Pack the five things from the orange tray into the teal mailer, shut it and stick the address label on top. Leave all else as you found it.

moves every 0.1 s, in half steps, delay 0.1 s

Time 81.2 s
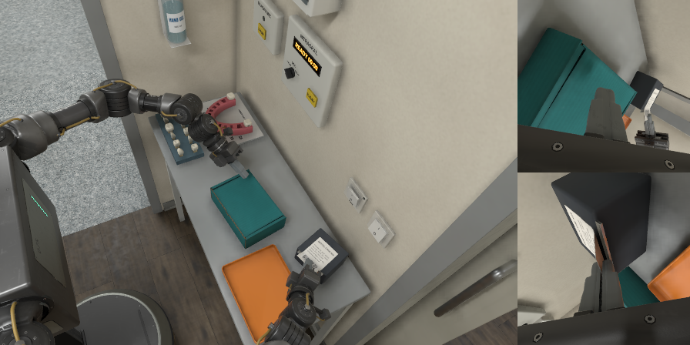C553 R552758360527545585463587467000e493712254 L504756433565567465559426468000e398709472

R498458498
R498458498
R498458498
R493448495
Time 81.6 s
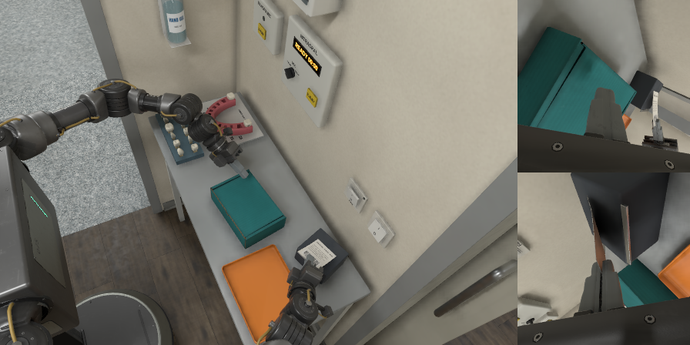C553 R551751359527545585463587466000e493708252 L504756433565567465559426468000e398709472

R485442496e501464482
R467446511500502500500
R450460532500504500500
R434482555500506500500
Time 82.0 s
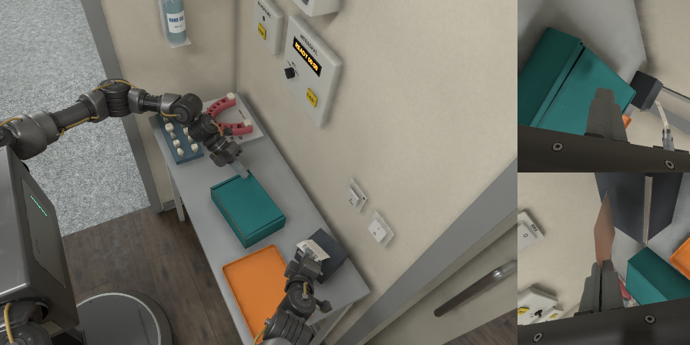C553 R547740360528545585462586467000e494702249 L504756433565567465559426468000e398708472

R428494570500506500500
R423502575500508500500
R423502575500508500500
R422502573500508500500e512510553
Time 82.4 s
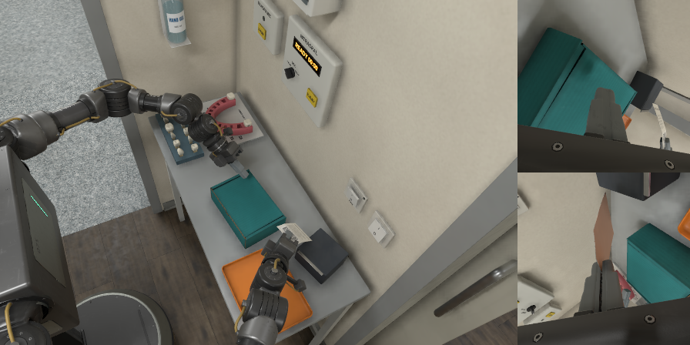C553 R533739374532545583461586469000e495704253 L504756433565567465559426468000e398708472

R424502573500508500500
R424502573500508500500
R423504575500508500500
R429504574500506500500
